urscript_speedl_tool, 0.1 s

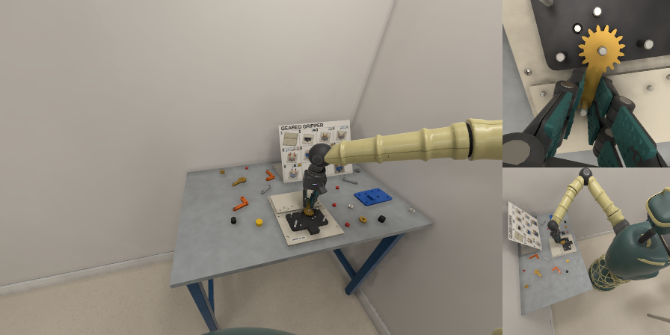R 249 536 521, 0 100 0, -98 0 21, 16. Base. Camera 575, 0 57 82, 100 0 0

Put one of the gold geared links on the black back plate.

speedl(in_tool([-0.002, -0.006, 0.009, 0.00, 0.00, 0.00]), a=5)
rq_move(196)
set_base([0.000, 0.000, 0.00])
